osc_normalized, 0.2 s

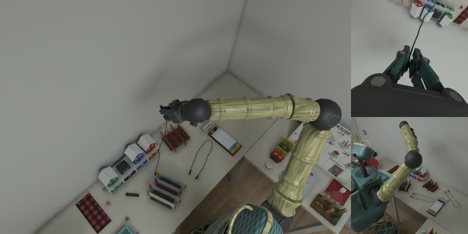R 639 0 676, 61 18 -77, -23 97 5, 10. Camera 165 253 1568, 42 -27 -87, -53 -85 0

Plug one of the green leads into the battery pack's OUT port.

[0.000, 0.000, 0.000, 0.000, 0.000, 0.000, 0.99]
